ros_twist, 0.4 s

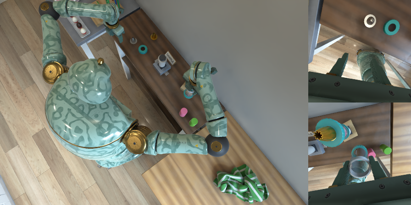R 437 -279 235, 1 0 -100, -23 -97 0, 46. L 463 242 148, 0 1 -100, -9 -100 -1, 56. Base. Camera 56 -340 1203, 21 16 -96, 62 -79 0

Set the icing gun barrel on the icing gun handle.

right_twist: {linear: {x: 0.027, y: 0.219, z: 0.037}, angular: {x: 0.01, y: 0.00, z: 0.25}}
right_gripper: {position: 0.043}
left_twist: {linear: {x: 0.000, y: 0.000, z: 0.000}, angular: {x: 0.00, y: 0.00, z: 0.00}}
left_gripper: {position: 0.056}
cmd_vel: {linear: {x: 0.000, y: 0.000}, angular: {z: 0.000}}
